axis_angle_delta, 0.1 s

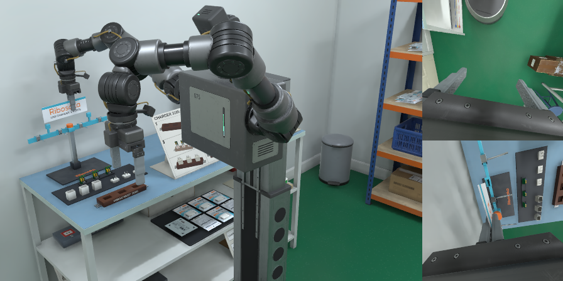R 301 -802 1102, -1 0 -100, -15 99 0, 1. L 545 204 1232, 0 0 -100, 0 100 0, 110. Base. Camera 979 1101 1703, -57 -73 -38, -79 62 -2

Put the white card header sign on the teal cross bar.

right position: -0.2 0.4 -0.2; rotation: -0.34 -0.94 -0.05 0.3; gripper: 0.0
left position: 0.0 0.0 0.0
base: 0.0 0.0 0.0
